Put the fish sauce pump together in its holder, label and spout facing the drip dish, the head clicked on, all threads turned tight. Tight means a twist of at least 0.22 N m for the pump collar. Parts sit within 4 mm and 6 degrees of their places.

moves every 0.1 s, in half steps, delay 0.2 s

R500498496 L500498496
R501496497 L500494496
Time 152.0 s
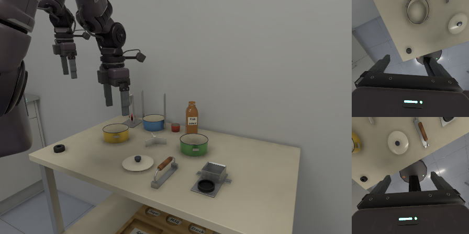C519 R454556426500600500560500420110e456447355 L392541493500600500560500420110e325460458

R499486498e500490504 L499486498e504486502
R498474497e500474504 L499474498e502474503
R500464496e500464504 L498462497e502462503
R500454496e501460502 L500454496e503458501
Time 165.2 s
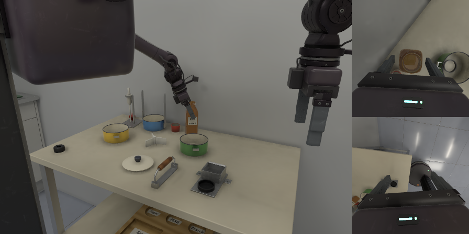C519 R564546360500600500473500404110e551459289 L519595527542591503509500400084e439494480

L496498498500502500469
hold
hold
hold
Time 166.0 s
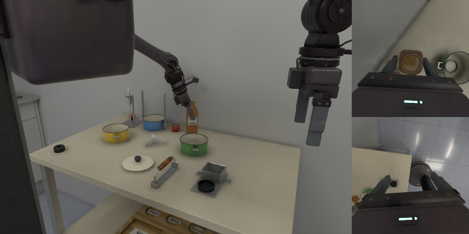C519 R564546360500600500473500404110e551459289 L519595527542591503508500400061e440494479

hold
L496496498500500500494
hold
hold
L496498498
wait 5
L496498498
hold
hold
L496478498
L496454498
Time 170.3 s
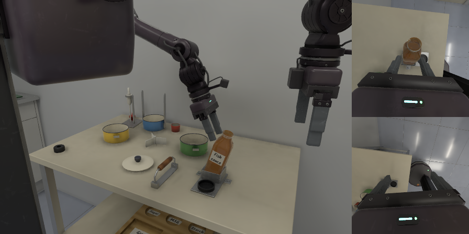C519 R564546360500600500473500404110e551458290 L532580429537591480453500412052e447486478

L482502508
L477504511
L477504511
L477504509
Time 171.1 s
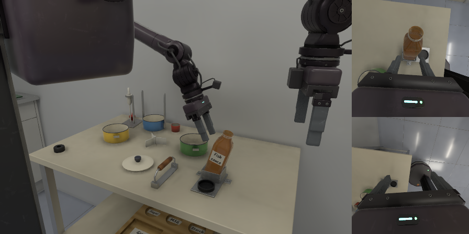C519 R564546360500600500473500404110e551459289 L527581432537591480453500412052e442486481

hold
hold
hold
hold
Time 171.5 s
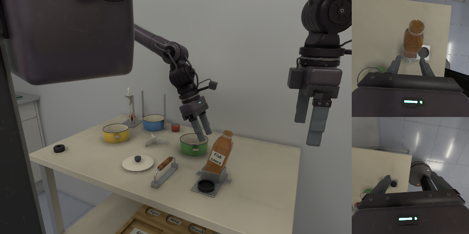C519 R564546359500600500473500404110e551459289 L524582434537591480453500412052e440486481

hold
L497500502
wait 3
L497498502500500500532
hold
hold
L497498499
hold
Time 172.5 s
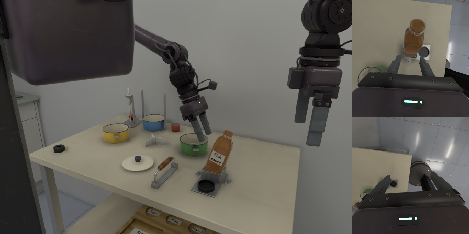C519 R564546359500600500473500404110e551459289 L524582434537591480453500412057e440486482

hold
L502500496501500502500
L512502489506500506500
L524504481511500512500
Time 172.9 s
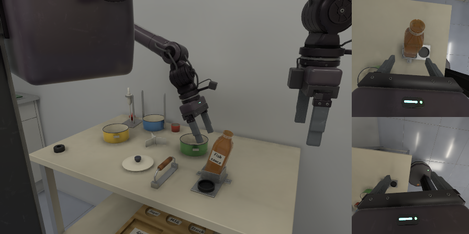C519 R564546359500600500473500404110e551459289 L524582434537591480453500412084e440486482

L534506478513500515500
L537506476514500517500e586490448
L536508474514500517500
L529514478512500514500
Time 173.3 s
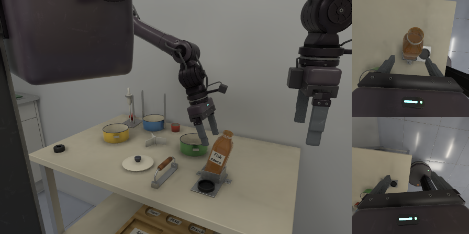C519 R564546360500600500473500404110e551459289 L530583431530595487453502412084e451486476

L515524487507500508500
L507530496504500502500
L503528501
L500518500
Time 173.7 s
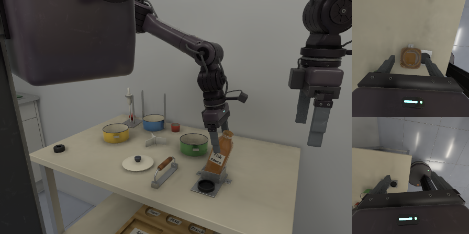C519 R564546359500600500473500404110e551459290 L537587426519598495452505412084e465486465

hold
hold
L497498499500500500469
hold
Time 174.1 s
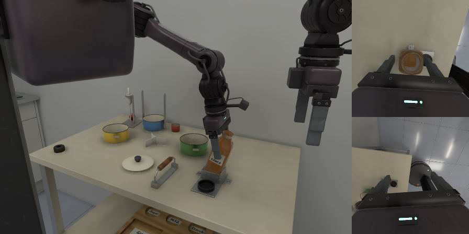C519 R564546360500600500473500404110e551459290 L538592426519598495453505412084e467489463

hold
hold
hold
hold
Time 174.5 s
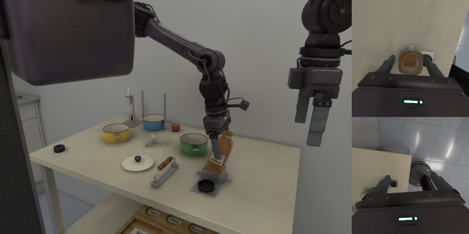C519 R564546359500600500473500404110e551459290 L538592426519598495453505412084e467489462

hold
hold
L497498499500500500494
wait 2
L495498503497500495500
L491496505492500491500
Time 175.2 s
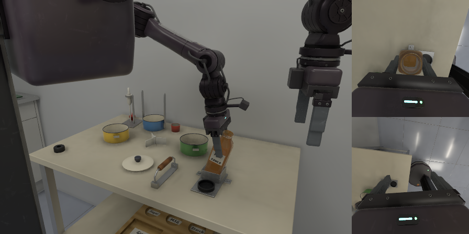C519 R564546359500600500473500404110e551459290 L538592426519598496453505412058e467489462

L487494510490500487500
L482492513488500484500
L480492514486500483500
L481494511487500485500
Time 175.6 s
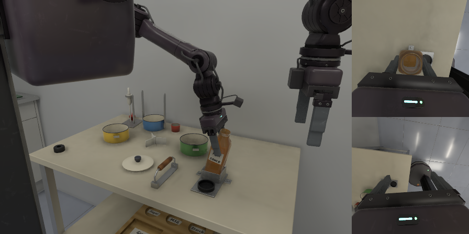C519 R564546359500600500473500404110e551459290 L536591427527596490453504412058e462490467

L484498509491500489500
L490502506493500492500
L493510504
L496516500e508504493
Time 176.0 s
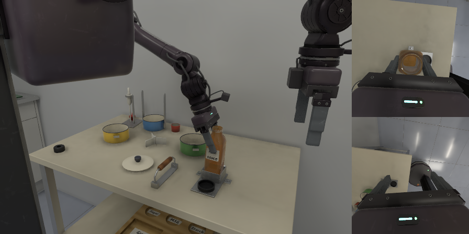C519 R564546360500600500473500404110e551459289 L533590430538591481453501412058e450491475

L496518500e509504492
L497514502e508506493
L497508502e509502495
Le505500497
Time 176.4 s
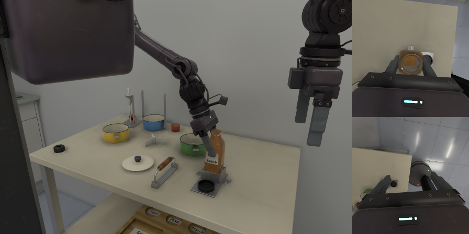C519 R564546359500600500473500404110e551458289 L533594430538590480453500412058e449493475

hold
hold
L496498500500500500526
hold
hold
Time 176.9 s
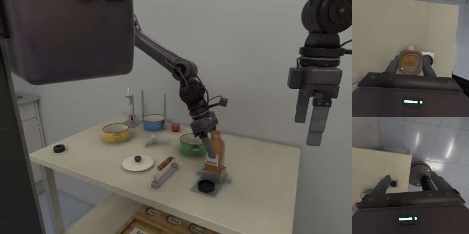C519 R564546359500600500473500404110e551458290 L533595430538590480453500412058e449493475

hold
hold
hold
hold
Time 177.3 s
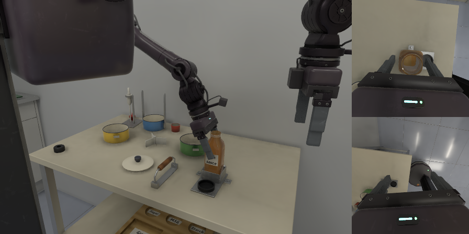C519 R564546360500600500473500404110e551458290 L533595430538590480453500412084e449493475

hold
hold
L487478505
L478454510
L469428518
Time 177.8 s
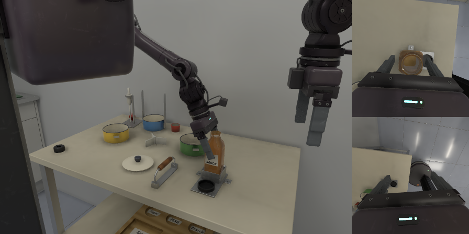C519 R564546359500600500473500404110e551458289 L533594430538590480453500412084e449493475

L459414521500500500460
L454420529499496503460e454448529
L450436541499492505460
L444460563498482508500
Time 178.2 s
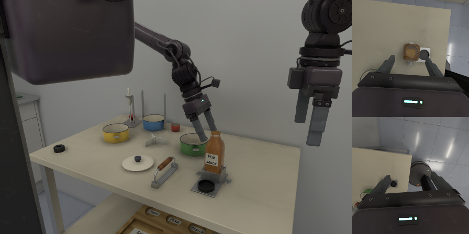C519 R564546360500600500473500404110e551458289 L526578434538590480454501411084e441485481

L440482581496474509500
L437492587497470511472e436484514
L436492588497470511500e436484509
L435492586497470511500e439488506
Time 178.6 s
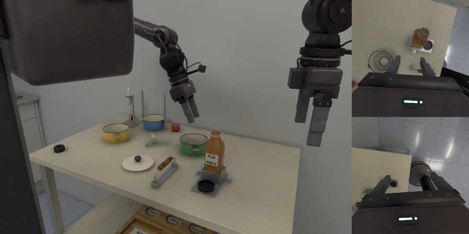C519 R564546359500600500473500404110e551459289 L514571449535592484468496405047e427478486

L436492585497470511500e444488503
L437492587498470508500e444490500
L437490587498468508500
L435492586499468510500
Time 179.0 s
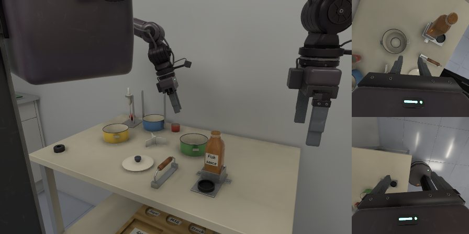C519 R564546360500600500473500404110e551459289 L500569469531595490492492401040e412475488

L436492588501470509500
L437492587500470507500
L437490587500468507500e465492492
L437490587501468506500e470490492
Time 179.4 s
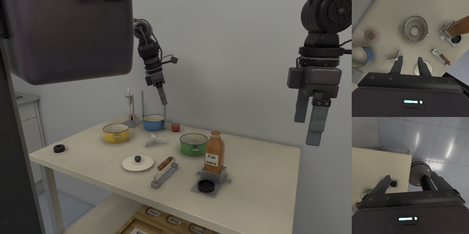C519 R564546360500600500473500404110e551459289 L486567488527596496516492402040e399474487

L438492584501468506500e477496492
L436492585501468506500e479498496
L437490587502468503500e483496494
L436490585502468503500
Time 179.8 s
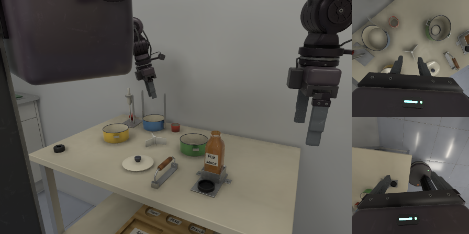C519 R563546360500600500473500404110e551459290 L472566508522597502540493409040e391472485

L436490585503468505500
L436492585503468505500
L439490586502468503500
L439488586504468502500
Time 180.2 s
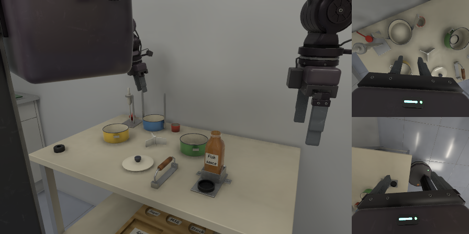C519 R563546360500600500473500404110e551458290 L458564528518598508562495421040e387472483

L438490584504468502500
L439490582504470502500
L442490580505470501500e528494509
L454492564505476501500
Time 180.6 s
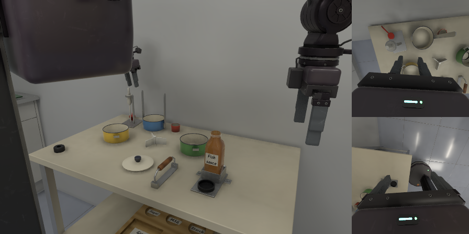C519 R563546360500600500473500404110e551458290 L444562547513598514579498439040e388472483

L468490544504484500500
L483494519503492501500
hold
hold
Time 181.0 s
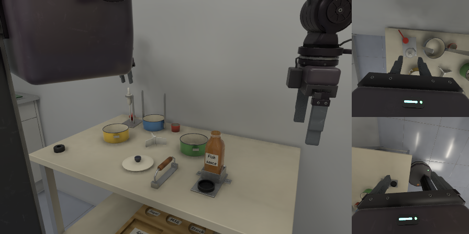C519 R563546360500600500473500404110e551459289 L435560560510598518588499452040e392472485

L500498496500500500500
hold
hold
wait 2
L500498493
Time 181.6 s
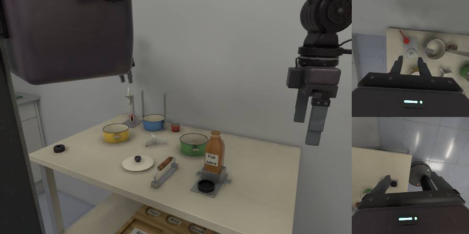C519 R563546360500600500473500404110e551459289 L435560561510598518588500453040e393472485

hold
L501496495
hold
hold
L498498497
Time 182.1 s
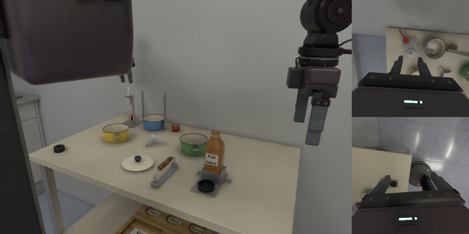C519 R563546360500600500473500404110e551459289 L436560560510598518588500453040e393472485

L498506497
L501520497
L504534500
L506540503
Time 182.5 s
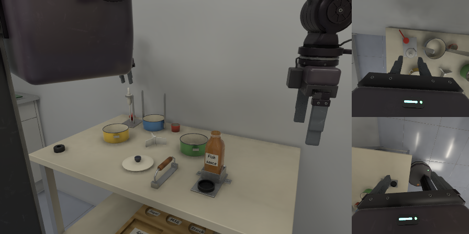C519 R563546360500600500473500404110e551459289 L436562560510598518588500453040e393472485

L505540504
L504532502
L502518499
L501506497
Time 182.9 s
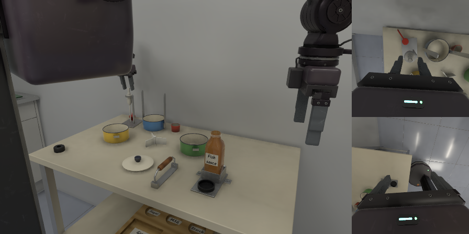C519 R563546360500600500473500404110e551459289 L437571561510598518588500453040e397476486

L498498497
hold
L498496497500500500468
hold
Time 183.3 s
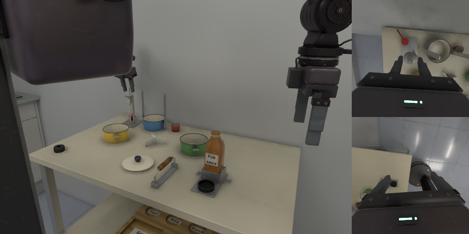C519 R563546360500600500473500404110e551459289 L437573561510598518588500453040e398477486

hold
hold
hold
hold
hold
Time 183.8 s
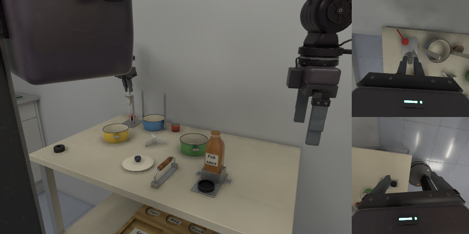C519 R563546360500600500473500404110e551459289 L437573561510598518588500453012e398477486

L501498497500500500497
hold
hold
L498498497
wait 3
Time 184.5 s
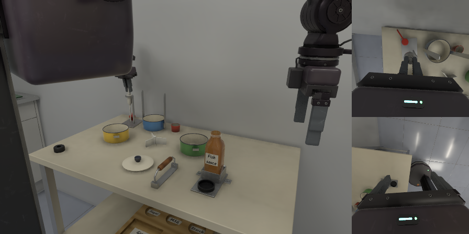C519 R563546360500600500473500404110e551459289 L437573561510598518588500453011e399477486

hold
L498478497
L498454497
L500426496
L500404496
L500394496
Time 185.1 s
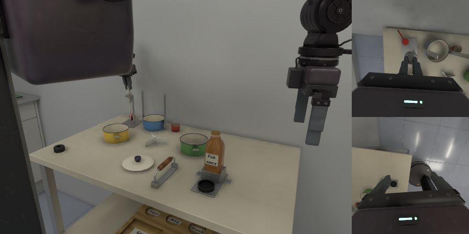C519 R563546360500600500473500404110e551459289 L437570562510598518588500453011e397475486

L500394496e501458497
L501394497
L502396496
L508418486500502500500e508462498
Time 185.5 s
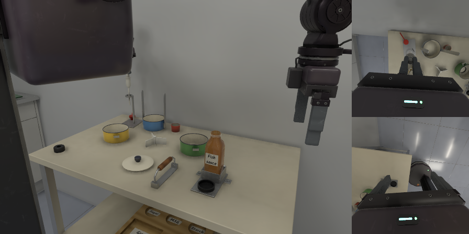C519 R563546360500600500473500404110e551459289 L437546561510598518588500452011e393467485

L516442472500506500500e500464496
L533468446499512503500e489480493
L550490423499516503500e483496494
L559498415498518501500e484496493
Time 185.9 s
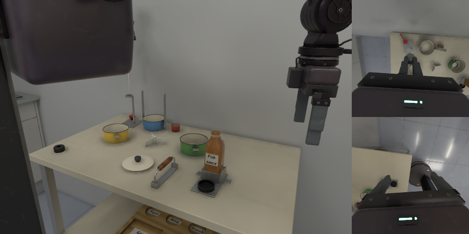C519 R563546360500600500473500404110e551458290 L439528559511598518587500451011e392459484

L562498411498520501500e495490496
L563500410498520501500e502492499
L563500410497520499500e508494502
L562500411497520499500e514494504
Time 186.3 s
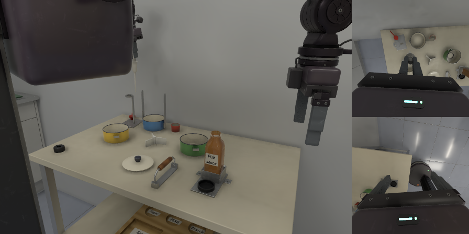C519 R563546360500600500473500404110e551459290 L451527541511598516579501439011e388458482

L562500411498520501500e521488504
L560500412498520501500e527476503
L562498411499520498500e534474503
L560498412499520498500
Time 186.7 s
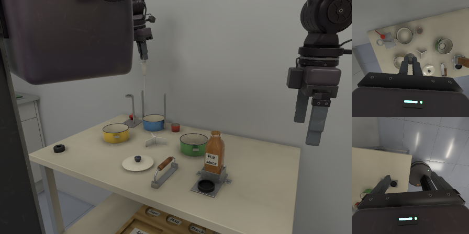C519 R563546360500600500473500404110e551458290 L466527522513598513569501428011e390456482

L560500412500520500500
L560500412498520501500
L561500414497520499500e558480504
L561500414499520498500e558480501
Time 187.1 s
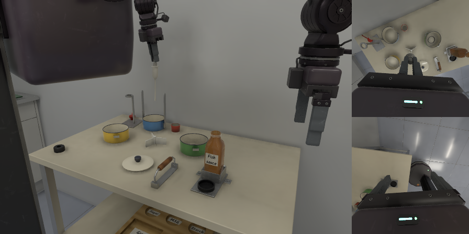C519 R563546360500600500473500404110e551458290 L480527503515598511557501418011e397452483

L558498413499520498500e562482499
L559498410499520498500e568484498
L560500412499520498500e573486495
L560502412500520500500e577488490
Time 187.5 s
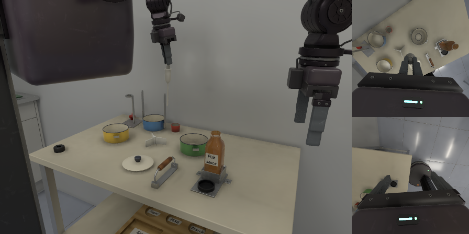C519 R564546360500600500473500404110e551459290 L494528484516598508544500410011e409448484

L559500415500520500500e579488484
L559498415501520497500e577490481
L559498415501520497500e577492476
L558500413499518498500e578494471
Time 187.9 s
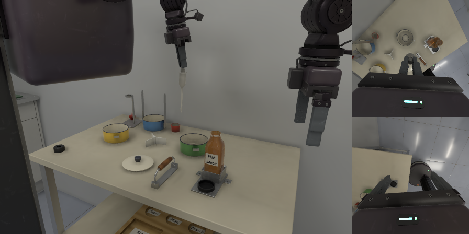C519 R564546360500600500473500404110e551459290 L506528466517598506532500405011e426445481

L558500413499518498500e579496466
L558498416501520497500e576498460
L553500421501520497500e571500459
L542500436499514498500e555500463
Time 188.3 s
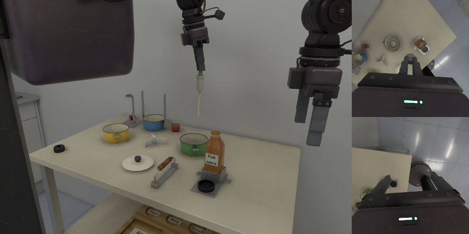C519 R564546359500600500473500404110e551459289 L522528445519598503515500401011e443443475

L528498456499510498500
L511498480
hold
hold
